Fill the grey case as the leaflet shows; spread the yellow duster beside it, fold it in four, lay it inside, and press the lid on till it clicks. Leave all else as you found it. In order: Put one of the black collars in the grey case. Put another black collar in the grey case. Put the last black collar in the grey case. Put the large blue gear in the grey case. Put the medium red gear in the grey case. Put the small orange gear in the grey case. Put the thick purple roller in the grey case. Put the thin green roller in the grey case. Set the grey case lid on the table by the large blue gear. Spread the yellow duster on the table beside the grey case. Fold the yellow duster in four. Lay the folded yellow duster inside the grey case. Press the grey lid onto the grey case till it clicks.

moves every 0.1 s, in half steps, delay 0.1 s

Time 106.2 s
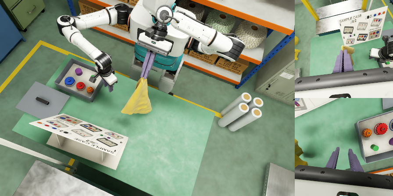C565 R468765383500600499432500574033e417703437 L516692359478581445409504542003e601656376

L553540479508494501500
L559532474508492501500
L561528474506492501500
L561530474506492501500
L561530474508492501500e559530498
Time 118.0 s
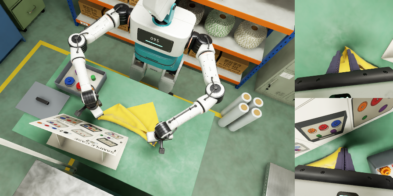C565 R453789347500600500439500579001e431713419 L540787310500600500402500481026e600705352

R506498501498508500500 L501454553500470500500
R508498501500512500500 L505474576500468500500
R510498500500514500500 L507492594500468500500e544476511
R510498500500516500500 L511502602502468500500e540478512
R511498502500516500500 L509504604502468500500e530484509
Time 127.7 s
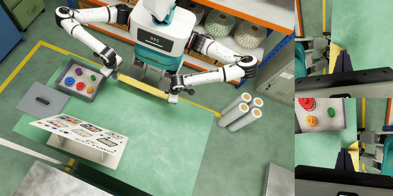C565 R475770401505599510561490579001e415695444 L558770367504599510487510401002e625674368

R467540424491514506500 L467540424490486504500
R467536424492514503500 L467536424492486503500
R467532424494514503500 L467534422492486501500
R467530422494514503500 L467532422494484501500e454516479
R467530422494516503500 L467530422494484503500
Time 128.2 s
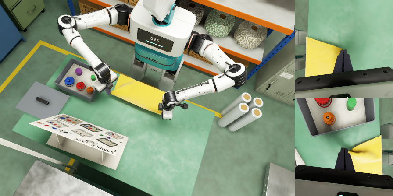C565 R467781380502600504571496570001e418701436 L549781346502600504501504400002e615680361

R467530424494516503500 L467528424494486503500
R469528426494514503500e523508466 L468528428494488501500
R474522439496510503500e521506470 L474524439494490501500
R480516451496504503500 L480518453496494501500
R483514458496502503500 L483514460
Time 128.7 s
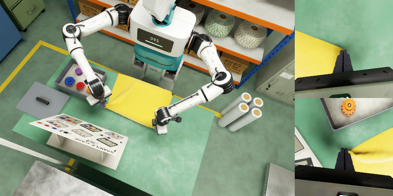C565 R459789362501600501579499561001e424705427 L542789327500600501512501401002e603687356

R484514462 L484514462
R487512468 L487512468
R490510475498500500521 L490510475498500500520
R494504487 L494504487
hold
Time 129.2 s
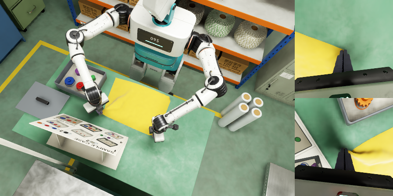C565 R455792353500600500579500561001e428708421 L538792319500600500513500401002e597693354

R500500500500500500500
hold
hold
R498500500 L502500498
R487500496 L506500489
R477498494500500500512 L511500480500500500512
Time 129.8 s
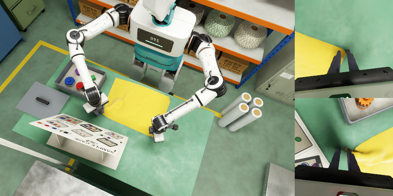C565 R455792353500600500579500561022e428708421 L538792319500600499513499401022e597693354

R473494494500494500500 L514494475500506500500
R473486494500486500500 L514486477500512500500
R484474499500476500500 L512474488500524500500
R495464505500468500500 L508466499500532500500
R499460508500464500500 L505462503500536500500e520498501
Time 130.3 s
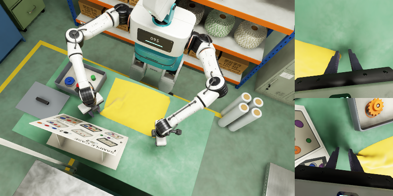C565 R449789351500600500572500569034e427708422 L542789314500600500502500400034e599694354

R499462506500464500500 L507462503500536500500e522502500
R499468506500468500500 L507468503500532500500
R499474506500474500500 L505474503500526500500
R498484502500486500500 L500484502502514500500
hold
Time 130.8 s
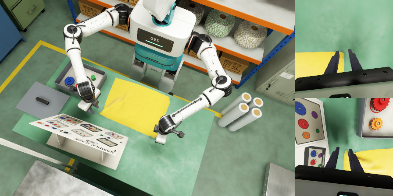C565 R449780353500600500548500588034e426704425 L543780314500600499472499404034e604692354

hold
hold
R508504509500498500500
R517508519500496500500
R533514537500492500500
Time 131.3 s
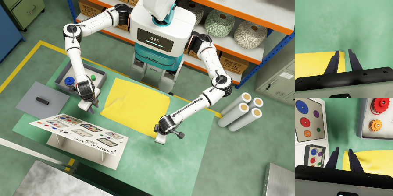C565 R449779354500600500545500589034e425703425 L543779314500600500470500405034e604692354

R547520553500490500500
R557524562500488500500
R557526564502488500500
R545532551502490500500e493502509
R530536534502492498500
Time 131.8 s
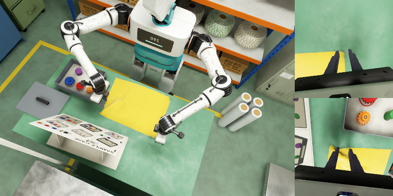C565 R462785368499600499536501593034e421704430 L543779315500600500470500405034e604692354

R515536516
R503534506500500500500
R499524504500504500500
R495512509500506500500
R490506514500508500500
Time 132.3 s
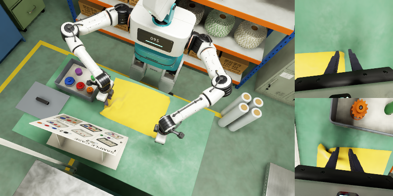C565 R465794373500600500534500594034e421707431 L543779314500600500470500405034e604692354

R489506518502510500500
R487506520502512500500
R489502520500510500500
R492488513500506500500
R494470501
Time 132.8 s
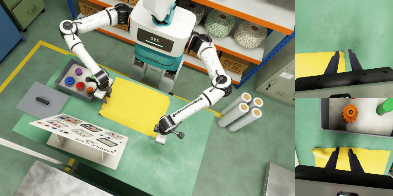C565 R463793377500600499543500590034e418707435 L543779314500600500470500405034e604692354

R489458484 L500498500
R478458465
R464466443
R457472426500498500500
R457476424500496500500
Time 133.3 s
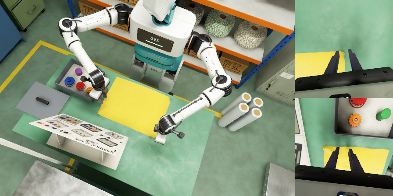C565 R458784370500600500543500590034e419704434 L543779315500600500470500405034e604692354

R460478432
R469484450
R481492473
R492496487
hold
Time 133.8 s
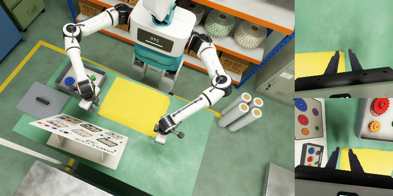C565 R449779355501600500542500591034e425704426 L543779314500600500470500405034e604692354

hold
hold
R506508497500498500500 L493510505500504500500
R512520496500496500500 L486520512500506500500
R521536494500494502500e510506488 L475536520500508500500
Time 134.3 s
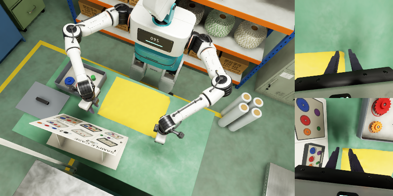C565 R449779354500600500541500591034e425704425 L542780315500600500469500405034e603693354

R525548494500492502500 L469548523500510500500
R517550495 L480550515500508500500
R506548497 L493546507
R502536500 L498534502
R502522500 L500524500
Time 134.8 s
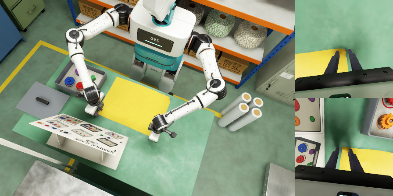C565 R454791353499600500537500593034e428709422 L537791319500600500463500407034e599698353

R500510500
hold
hold
R500508500500500500466 L500506500500500500466
hold
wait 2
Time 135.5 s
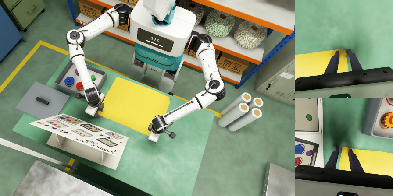C565 R454794353500600500537500593034e428710421 L537794319500600500463500407034e599699352

hold
hold
hold
hold
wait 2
R501496506 L503496506
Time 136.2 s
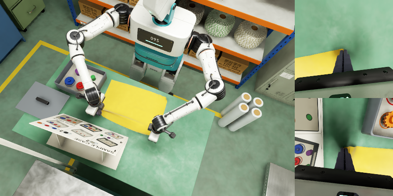C565 R454793353500600500537501593002e428710421 L537794319500600500463500407002e599699352

R502484512 L506484511
R508462521 L509462519e517468507
R513444530 L513444530
R517440542 L519440543
R521446553 L523444553
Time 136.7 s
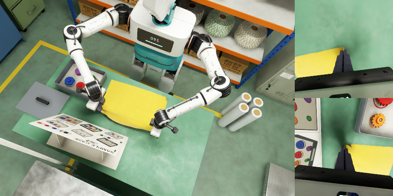C565 R456784358499600499537501593002e425706425 L539785325500600500463499407002e603693354

R526452561 L526452561
R527458566 L527458564
R530468568 L530468570e540470520
R530478572 L531478574
R531490574 L531490576
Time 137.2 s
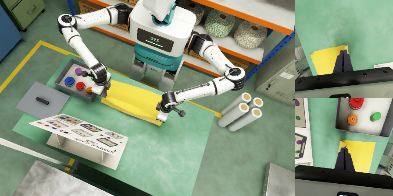C565 R463773376499600499537501593002e419699435 L546773343499600499463499407002e615684359

R533500576e485492533 L531500576
R532512574e486496529 L531512574
R530522572e488504524 L530522572504500497500
R528534570504500497500 L530532570
R527542564 L527542564506500497500
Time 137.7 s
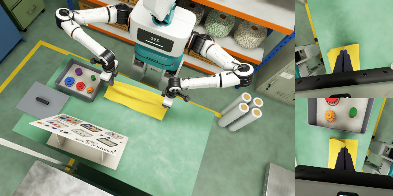C565 R471776396499600499537501593002e415698444 L554776363500600500463501407002e624683363

R526544557 L524546559e501512496
R523546551504500499500 L521546551506500499500e497512494
R517542540506500497500 L517540540508500499500e497516492
R512536526506500497500 L512536526508500497500e496528488
R507530517506500497500 L507530519506500497500e500532488
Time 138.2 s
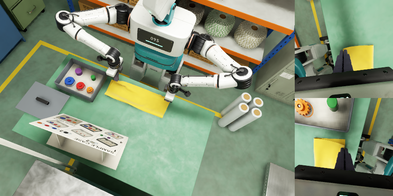C565 R477787410501600502537497593002e413703445 L560787377502600506463506407002e625686362

R504524513504500497520 L504524513504500497520e498528488
R503512506502500500500 L503512506
R501506504
L500500500
hold
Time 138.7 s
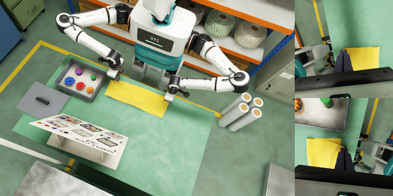C565 R478792412502600505537495593012e413706444 L561791379504600508463509407007e625692360

L500500500
R500500502 L500500502502500500500
R506500511506500497500 L506500513506500499500
R510498523511500494500 L510498523510500496500
R510484521510500496500 L510486521510500496500
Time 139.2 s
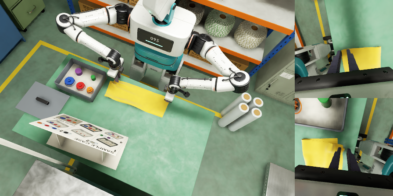C565 R479792414503600508537491592022e413706445 L562791381504599511463512408022e625692360

R504468513506500497500 L504470513508502497520
R492448503500502500500 L500452502502508500500
R481438495 L499442492496514501500
R469450495498506502500 L499456492496524503500
R459468497496508503500 L499478492498534502500
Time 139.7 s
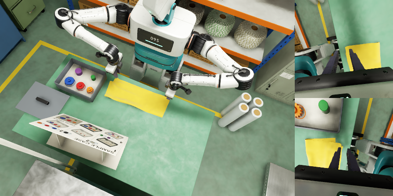C565 R477780416504599510538489592022e412702449 L562780383506599512456514411042e628689362

R455482497496508501500 L499492492498536502500
R455486497498508500500e491496544 L499496492496536503500e496494501
R455486497498508502500 L499500494498536502500e498492500
R457488499498508502500 L499500494499538504500
R455488497498508502500 L499498494499538504500
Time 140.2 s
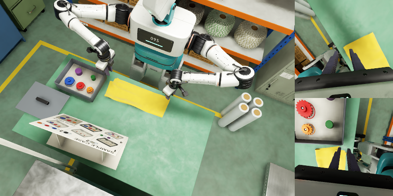C565 R465774415504600507546492589022e408701462 L562779381507599509428511431042e627687363

R455486497498508502500 L501496494498536502500
R455488499498510502500 L499498494498536502500
R455488497498510502500 L499498494501536504500
R455486497498508502500 L499498494501536504500
R455486497498508502500 L499498494501536504500
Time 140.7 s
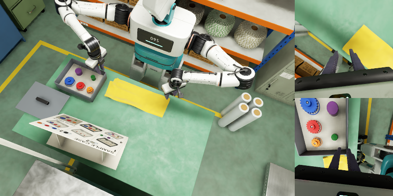C565 R452771414504600505553494584022e407702472 L562778379506600506408507461042e629688363

R455488499498508502500 L499498494501536504500
R455488499496508503500 L499498494501536504500
R455486499498508502500 L499498494500536502500e504496501
R457486497498508502500 L499498494500536502500
R457488497498508502500 L497498494501536504500
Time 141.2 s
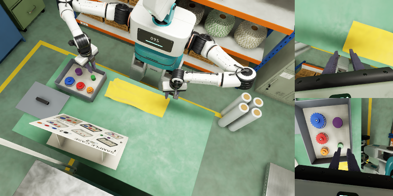C565 R440767414503600502560497580022e407704480 L562777377504600504400504495042e630690364

R455488497498508502500 L499500496501536504500
R455486497498510502500 L499498496501536504500
R455486499499510504500 L499498496503536504500
R462490500498506502500 L499498496502530502500
R471492499498504502500 L499498496502524502500
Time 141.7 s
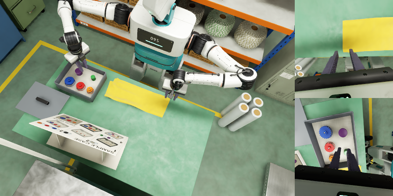C565 R428763413501600500566499575022e407705484 L561777376502600505404501529042e632691364

R484496499 L500500498500514500500
hold
L500500500500500500500
hold
hold
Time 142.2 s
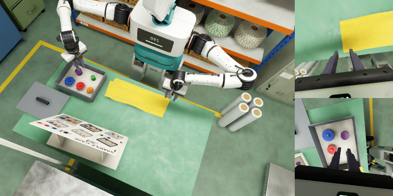C565 R425763413500600500567500574022e407706485 L561777376502600505407500537042e632692364

R512502500500500500512 L500502502500508500492
R526504498500496500500 L500502502500518500500
R538504496500494500500e500488488 L500502502498526500500e496494499
R546504494500492500500 L501504504498532500500
R548504494500492500500 L501504504498536500500
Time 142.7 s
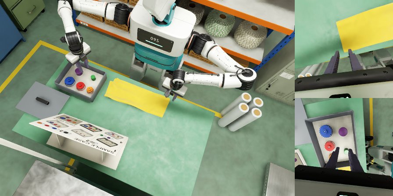C565 R431764412500600500565500576034e407704484 L561777376503600504414500551034e632692364

R548506496500492500500 L503504504498536502500
R548506496500492498500 L503504504498536502500
R550504496500492498500 L501504504500534500500
R548504494500492500500 L501504504500534500500
R548506494500492500500 L501504504498536502500
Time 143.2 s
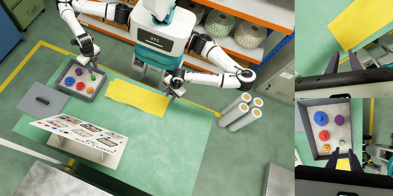C565 R445765411500600500559500581034e407702477 L562778377503600502436500577034e632693363

R550506496500492498500 L501504504498536502500e500498502
R548504496500492498500e505486467 L501504504500534500500
R548506494500492500500e504484463 L501504504500534500500
R548506494500492500500e506486461 L501504504498534502500
R546508496500492498500e506490464 L501506504498536502500
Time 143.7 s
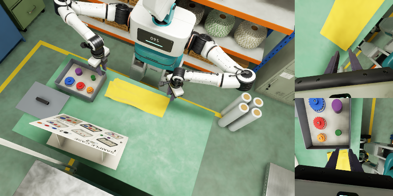C565 R458767410499600500552500585034e408699467 L562779378502600500466500594034e632693363

R546510498500492498500 L501506504500536502500
R543516501500492500500 L501506504500534502500
R539522502500492500500 L501508504500534502500
R533530505500492498500 L501510504500536500500
R532536507500492498500 L501514504500536500500
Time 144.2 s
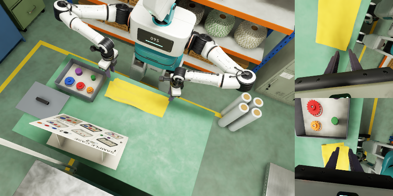C565 R470771410499600500545500589034e410697456 L562781380500600500499500600034e633695363

R526544510500494500500 L500516502500534500500
R524550512500494500500 L500516502500534500500
R521554515500492498500 L501520504500534500500
R518554513500494498500e505520481 L503524504500530500500
R513552508498496500500 L502534502500520500500e495510495
